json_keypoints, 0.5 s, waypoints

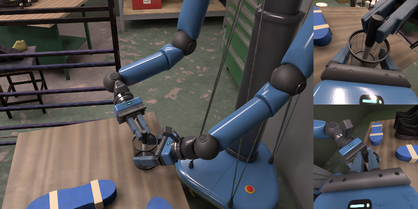R 545 -129 124, 32 88 -35, 94 -35 -1, 19. L 549 -128 50, 31 -86 -41, -94 -34 0, 82. Camera 986 296 728, -60 -50 -62, -63 77 -1
{"right": {"points": [507.0, -234.6, 165.8, 527.2, -122.2, 124.2, 563.7, -135.7, 123.7]}, "left": {"points": [512.2, -25.1, 99.1, 501.4, -145.6, 50.2, 597.4, -111.0, 50.2]}}

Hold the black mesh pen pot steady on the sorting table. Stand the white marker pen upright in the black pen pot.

{"right": {"points": [507.1, -234.6, 162.5, 516.7, -118.2, 120.8, 574.7, -139.7, 120.1]}, "left": {"points": [512.5, -25.2, 98.8, 505.2, -144.4, 50.1, 593.9, -112.4, 49.9]}}
